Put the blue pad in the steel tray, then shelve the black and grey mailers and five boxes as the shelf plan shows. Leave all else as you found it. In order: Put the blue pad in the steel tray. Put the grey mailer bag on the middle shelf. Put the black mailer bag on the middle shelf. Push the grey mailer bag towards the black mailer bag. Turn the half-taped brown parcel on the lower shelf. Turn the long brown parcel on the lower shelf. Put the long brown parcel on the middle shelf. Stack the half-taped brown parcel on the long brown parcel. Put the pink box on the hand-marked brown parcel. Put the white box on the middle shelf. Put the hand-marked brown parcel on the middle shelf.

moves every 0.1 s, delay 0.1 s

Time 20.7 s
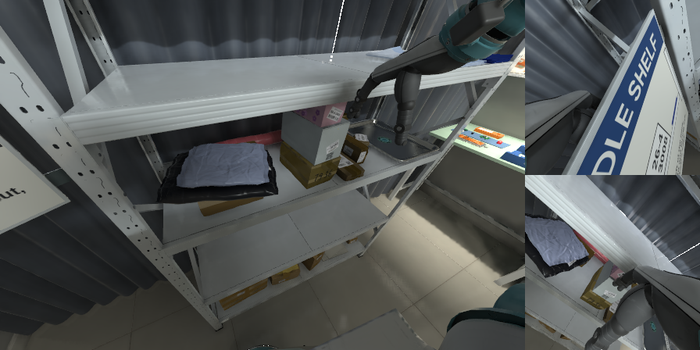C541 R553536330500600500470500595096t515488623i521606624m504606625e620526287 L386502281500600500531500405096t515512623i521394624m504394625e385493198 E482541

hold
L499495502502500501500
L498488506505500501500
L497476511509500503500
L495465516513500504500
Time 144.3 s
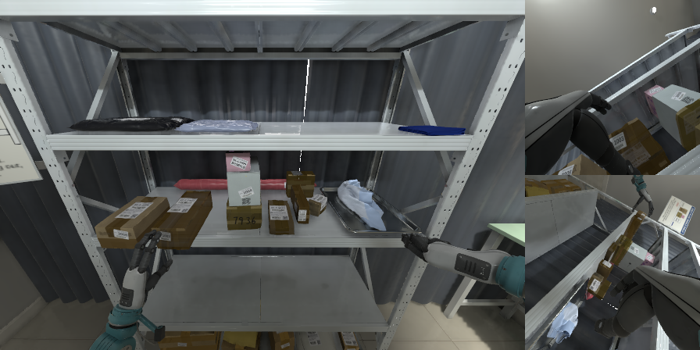C522 R600578337525526593404500526032t515514625i515579625m507543574e593614244 L429595347522483596501598518096t515516621i521390622m504390623e395608242 E500522

L499500517
L500500523499501500500
L500500525
L500500525500501500500
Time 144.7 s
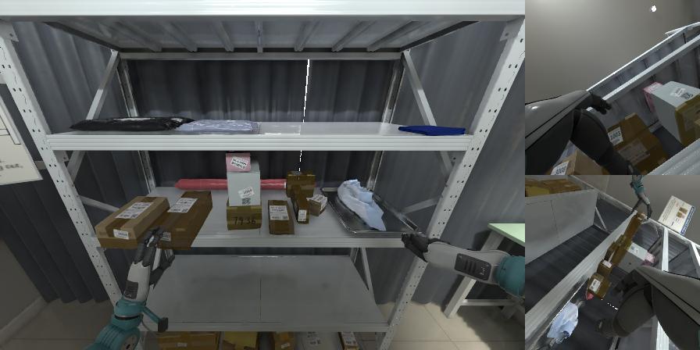C522 R600578337525526593404500526032t515514625i515579625m507543574e593614244 L429596353523483596501598517096t515516621i521390622m504390623e397608247 E500522

L500500523500501500500
L500500519
L500500513
L500500506
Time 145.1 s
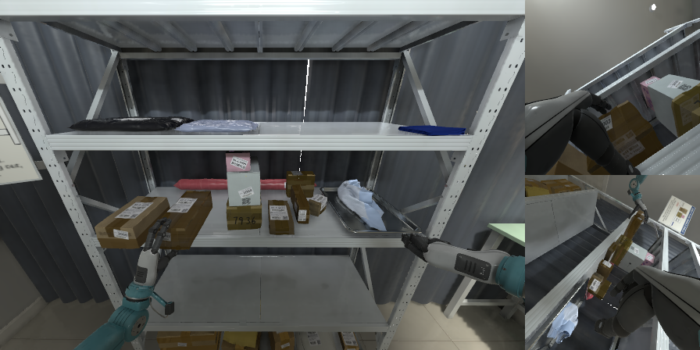C522 R600578337525526593404500526032t515514625i515579625m507543574e593614244 L429595362524483595501598517096t515516621i521390622m504390623e401607256 E500522

L500500502
hold
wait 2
Lt500495502i500505502m500505502
Lt500490504i500510504m500511502
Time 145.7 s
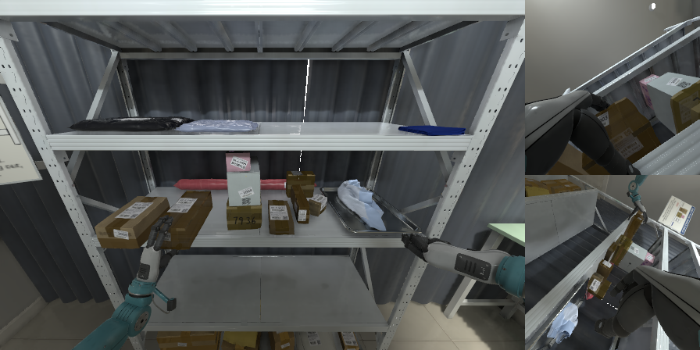C522 R600578337525526593404500526032t515514625i515579625m507543574e593614244 L429595364524483596501599517096t515516621i521390622m504390623e402607258 E500522

Lt500489503i500510503m500512502
Lt500491502i500508502m500510501
Lt500494500i500502500m500511500
Lt500498500m500512500
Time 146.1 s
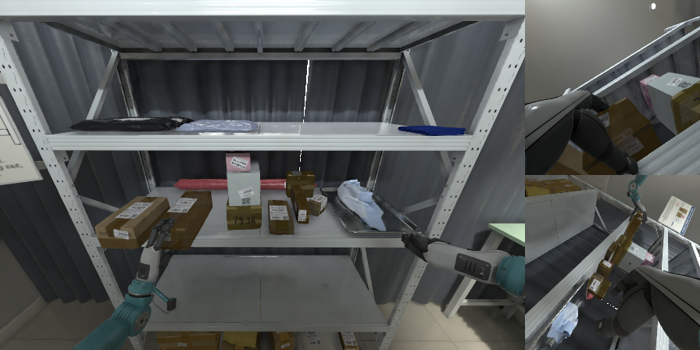C522 R600578337525526593404500526032t515514625i515579625m507543574e593614244 L429595364524483596501599517088t515505624i521400625m504403625e402607258 E500522

Lt500507498i500502500m500507500
Lt500487502i500511502m500501500
Lt500472502i499519503m500505500
Lt501461500i499524502m500508500
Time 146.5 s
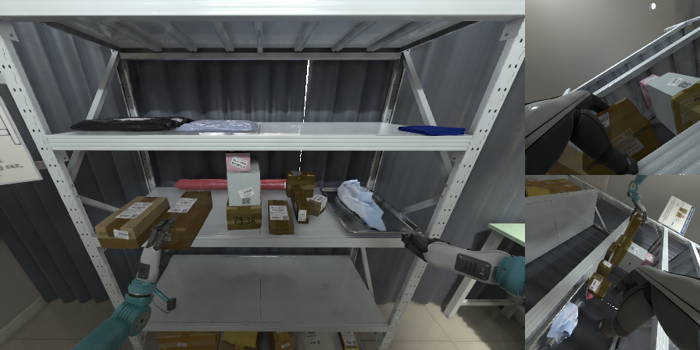C522 R600578337525526593404500526032t515514625i515579625m507543574e593614244 L429595364524483596501599517083t515503624i521403625m504408625e402607258 E500522

Lm500510499
Lt501464498i500523501m500511499
hold
Lm500510499
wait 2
L499495498503501500500
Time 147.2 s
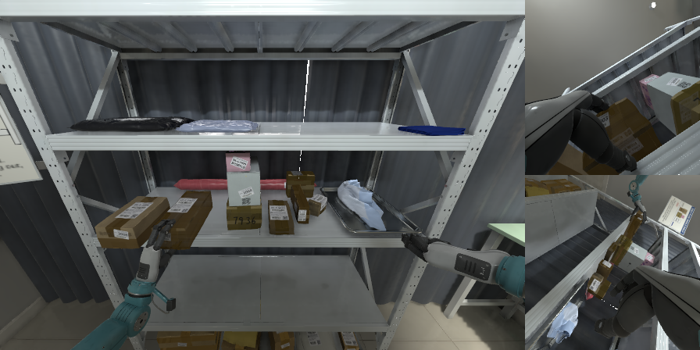C522 R600578337525526593404500526032t515514625i515579625m507543574e593614245 L429595364524484596501599516079t515502625i521406625m504409625e401607257 E500522

L499489493505502499500
L496484482506508499500t502463498i499518501e484491494
L493481470505514499500e472485487
L488474459504519500500
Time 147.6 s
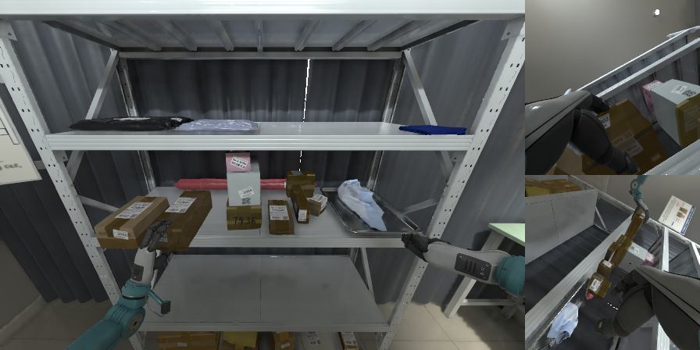C522 R600578337525526593403500526032t515514625i515579625m507543574e593614244 L428592359531481593503598519079t515505624i521409626m504411625e398606255 E500522

L486469453503523500500
L485461451503526500500i500515501m500506500
L487456453502526499500
L490448458503525499500
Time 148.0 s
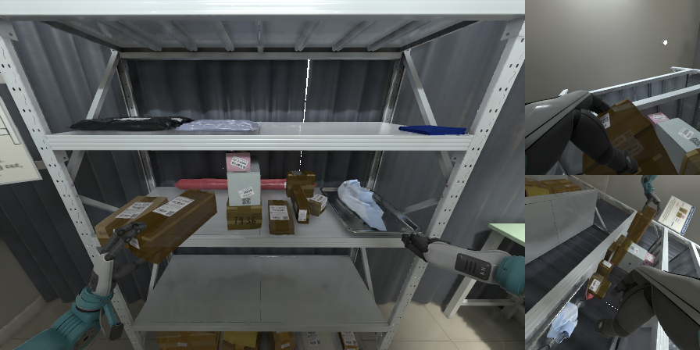C522 R600578337525526593403500526032t515514625i515579625m507543574e593614244 L424579339560482578509598517079t516505624i521409626m504411626e381593245 E500522

L494442465503524499500
L498438472503523499500
L502436478502521498500
L505434484503518498500
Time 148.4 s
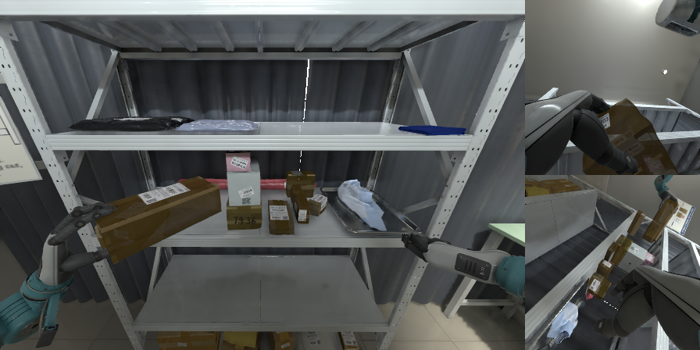C522 R600578337525526593403500526032t515514625i515579625m507543574e593614244 L423556325582482554513598513080t516505624i521409626m504411626e369573240 E500522

L507433489503515498500
L509433493503512498500
L511434495502509498500
L514434496502507498500t500461499m501506499
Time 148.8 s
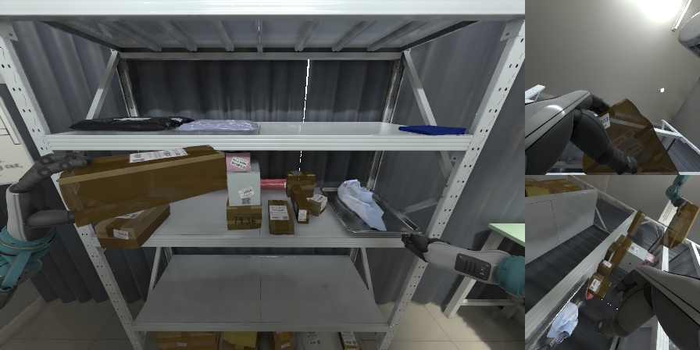C522 R600578337525526593404500526032t515514625i515579625m507543574e593614244 L426529320592482535516598511080t516505624i521409626m504411626e367563241 E500522

L516435497501505498500
L518435496501503498500e505498521
L521436496e506496524
L525437495502499498500
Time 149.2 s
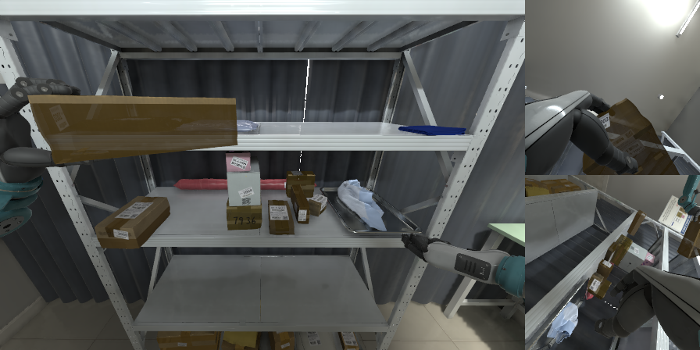C522 R600578337525526593404500526032t515514625i515579625m507543574e593614244 L433503318594483529515598509080t516505624i521409626m505411626e367561247 E500522

L528440494502496498500
L533442492501493498500
L537446489501491498500
L541453487501488498500
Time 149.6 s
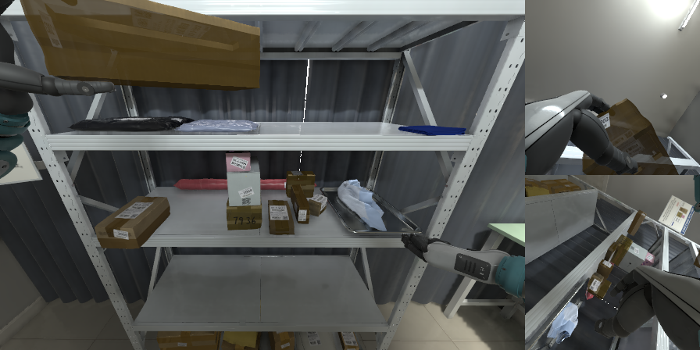C522 R600578337525526593404500526032t515514625i515579625m507543574e593614244 L446478315592483534514598511080t515505624i521409626m505411626e371556258 E500522

L544462487501486498500
L547474488501484498500
L548486489502483498500
L550499493502481498500
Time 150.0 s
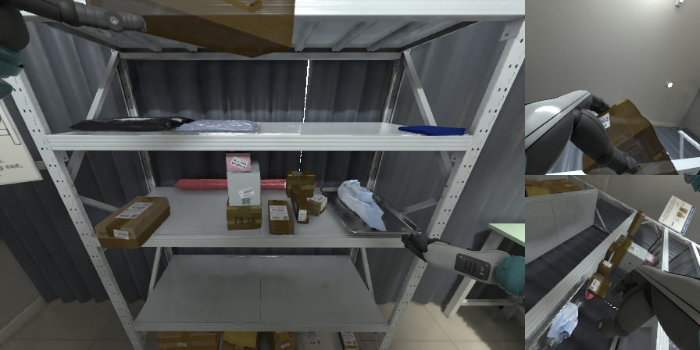C522 R600578337525526593404500526032t515514625i515579625m507543574e593614244 L464465310584483552512598513080t515505624i521409626m505411626e381553276 E500522

L552509496502479498500e565509548
L554520505501478497500e569513540
L554528514502478497500
L551533524502480498500
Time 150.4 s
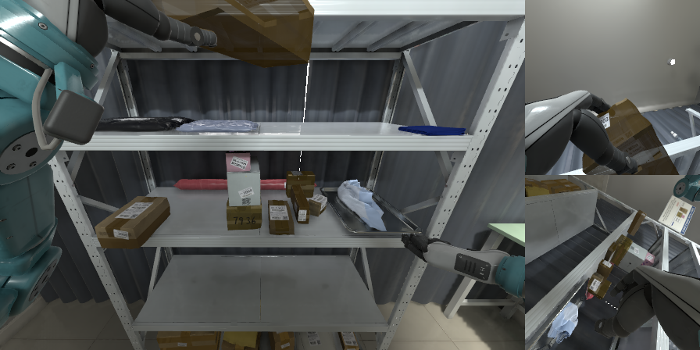C522 R600578337525526593404500526032t515514625i515579625m507543574e593614244 L485470311565482574509598516080t515505624i521409626m505411626e406556295 E500522

L545534531502482499500e555532508
L539534538503484499500e533523502
L534533542504485498500e520515500
L529533547504487499500e520518498
